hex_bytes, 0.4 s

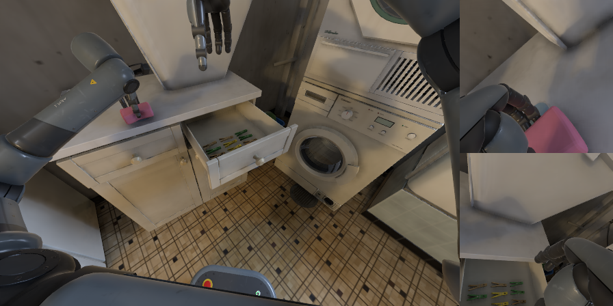R -46 103 393, 0 100 0, 12 0 99, 96, tips 17 -13 122, 29 106 124, 6 107 125, -18 107 121. L -344 304 500, -1 100 -1, 51 -1 -86, 47, tips 17 -11 124, 26 -76 125, 6 -73 125, -15 -70 122. Camera 522, 0 74 68, 100 0 0

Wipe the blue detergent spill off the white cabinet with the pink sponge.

80180080080080080000080080080080080080080080080080080080080880080F7F38107FDA91800800800800800800800800800800800800
